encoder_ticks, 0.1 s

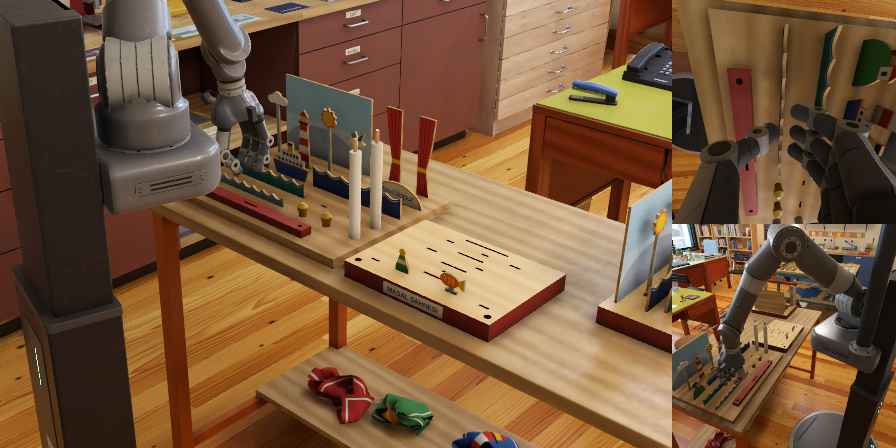R joints -69 47 -22 110 26 26 2, 414 398 92, 12 3 -99, 95 28 12, 14, tips 0 -20 176, 30 17 178, 0 18 178, -30 17 178. Torso joints 873. Base. Camera -412 -1423 917, 45 77 -44, 86 -50 0
1266,2587,1797,3300,2340,2342,2069,14,0,-20,176,30,17,178,0,18,178,-30,17,178,873,0,0,2048

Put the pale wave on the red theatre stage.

1270,2597,1806,3292,2347,2332,2071,14,0,-20,175,30,17,178,0,18,178,-30,17,178,873,0,0,2048
